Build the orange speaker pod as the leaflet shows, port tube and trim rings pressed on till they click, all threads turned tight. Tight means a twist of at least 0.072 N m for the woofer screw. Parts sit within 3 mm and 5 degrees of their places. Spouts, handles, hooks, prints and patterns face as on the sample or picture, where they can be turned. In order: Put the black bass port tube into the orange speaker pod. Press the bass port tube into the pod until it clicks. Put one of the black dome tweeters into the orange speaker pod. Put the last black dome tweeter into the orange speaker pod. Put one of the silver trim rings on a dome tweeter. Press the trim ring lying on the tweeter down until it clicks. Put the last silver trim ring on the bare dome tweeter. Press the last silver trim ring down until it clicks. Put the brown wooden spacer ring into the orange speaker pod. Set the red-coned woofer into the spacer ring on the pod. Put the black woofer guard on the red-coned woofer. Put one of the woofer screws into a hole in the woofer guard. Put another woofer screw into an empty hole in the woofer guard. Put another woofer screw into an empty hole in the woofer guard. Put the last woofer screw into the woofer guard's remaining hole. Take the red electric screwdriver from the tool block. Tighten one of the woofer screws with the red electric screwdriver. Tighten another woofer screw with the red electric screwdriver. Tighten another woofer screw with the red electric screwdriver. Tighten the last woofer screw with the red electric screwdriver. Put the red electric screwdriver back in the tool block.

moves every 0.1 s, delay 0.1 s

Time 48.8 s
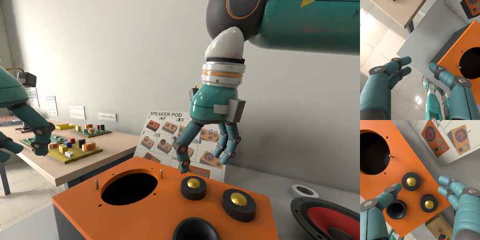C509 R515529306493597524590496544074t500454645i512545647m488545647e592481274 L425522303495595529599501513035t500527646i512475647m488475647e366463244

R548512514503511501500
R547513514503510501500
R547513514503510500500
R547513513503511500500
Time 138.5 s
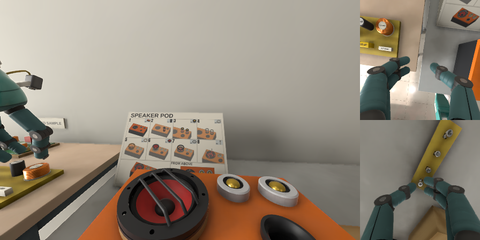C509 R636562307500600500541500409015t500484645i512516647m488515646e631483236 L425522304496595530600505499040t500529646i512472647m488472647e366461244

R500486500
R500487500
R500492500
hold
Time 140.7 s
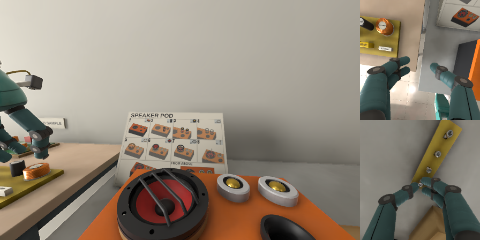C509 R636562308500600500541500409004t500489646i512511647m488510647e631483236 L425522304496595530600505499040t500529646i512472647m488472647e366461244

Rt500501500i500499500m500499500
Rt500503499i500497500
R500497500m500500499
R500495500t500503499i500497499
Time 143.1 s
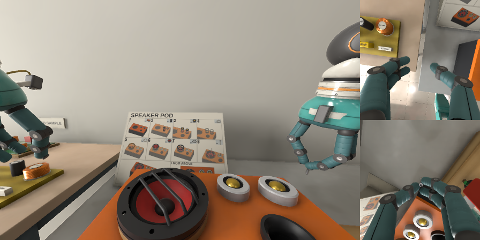C509 R573532315500599517544515411000t500491645i512511647m488506646e623475249 L425522304496595530600505499040t500529646i512472647m488472647e366461244

R448486497501499500500
R449486496
R448486495
R448486494499499501500
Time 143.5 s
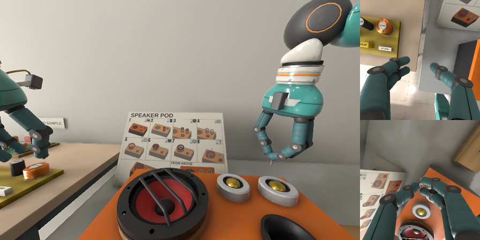C509 R550526314500598519545517412000t500491645i512511647m488506646e613474261 L425522304496595530600505499040t500529646i512472647m488472647e366461244

R449487492498499500500
R450487491498499500500
R450486490498499500500
R449486488497499500500
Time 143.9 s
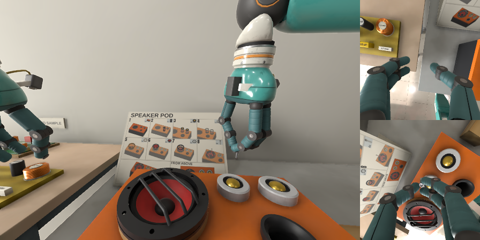C509 R528520311500598517546515412000t500491645i512511647m488506646e597473272 L425522304496595530600505499040t500529646i512472647m488472647e366461244

R450487487496500500500
R450487487496500500500
R450486487497499500500
R450486487497499501500
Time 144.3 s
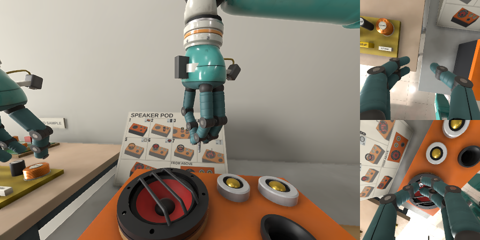C509 R506514305500599512546511412000t500491645i512511647m488506646e578469280 L425522304496595530600505499040t500529646i512472647m488472647e366461244

R451488487497499501500
R455495488497499500500
R461504490496500500500
R472515494496500500500
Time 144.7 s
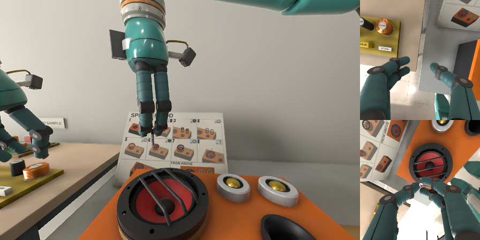C509 R485509299500600508548507412000t500491645i512511647m488506646e558465283 L425522304496595530600505499040t500529646i512472647m488472647e366461244

R484522497497499501500
R493527499498499501500
R498528500498500500500
R500524500498500500500
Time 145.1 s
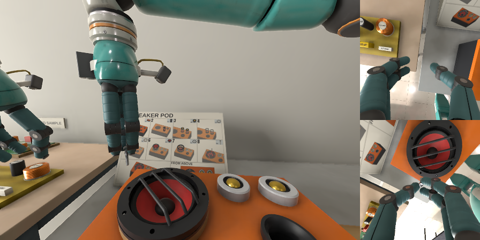C509 R477518297500600503548502412000t500491645i512511647m488506646e550470282 L425522304496595530600505499040t500529646i512472647m488472647e366461244

R500519500
R500510500
R500504500
hold
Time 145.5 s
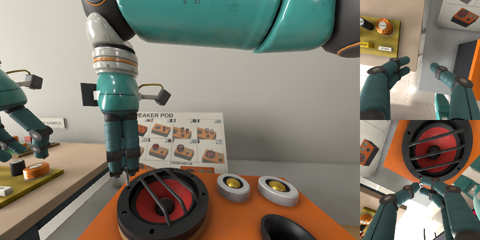C509 R476526297500600501548501412000t500491645i512511647m488506646e550474283 L425522304496595530600505499040t500529646i512472647m488472647e366461244

hold
R500502501499500500500
R500505502498500501500
R500506502
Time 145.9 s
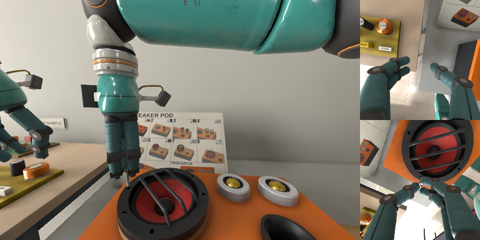C509 R476527297500600500548500412000t500491645i512511647m488506646e550475283 L425522304496595530600505499040t500529646i512472647m488472647e366461244

R501504501
R500503500
hold
hold
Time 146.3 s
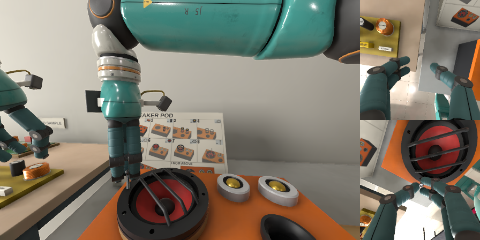C509 R477529298499600499548500412000t500491645i512510646m488506646e550476283 L425522304496595530600505499040t500529646i512472647m488472647e366461244

Ri500497499
Rt500501500
R500502500
R500504500
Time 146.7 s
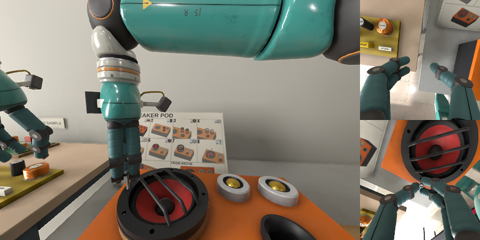C509 R476529298499600499548500412000t500492645i512510646m488506646e550476282 L425522304496595530600505499040t500529646i512472647m488472647e366461244

R500505500
R500504500t500501499i500499500m500499500
R500503500t500501499
hold
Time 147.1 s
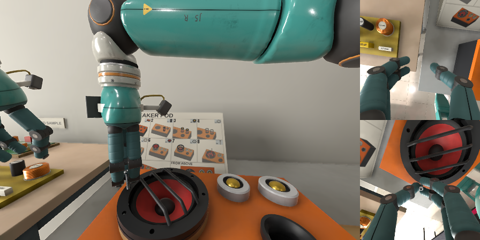C509 R476531298499600499548500412000t500492645i512508646m488506646e550477282 L425522304496595530600505499040t500529646i512472647m488472647e366461244

hold
Ri500501500
hold
R500499500
